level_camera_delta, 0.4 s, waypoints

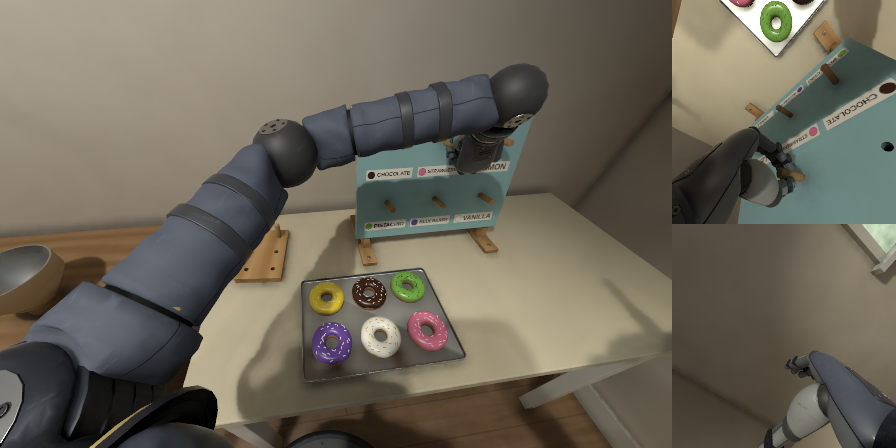R 563 61 128, 39 1 92, 92 3 -39, 96, tips 15 -12 123, 21 106 124, 4 106 125, -13 107 122, -28 104 102. L 261 228 510, 9 20 97, -28 -93 22, 5, tips 14 -34 124, 24 -52 125, 6 -56 124, -10 -43 56, -22 -42 51. Head 24 42. Camera 533, 0 67 74, 100 0 0

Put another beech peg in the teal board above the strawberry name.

R500500502500500500500 L500500498500500500501t500502500i500498500m500498500r500500500l500500500 E499500
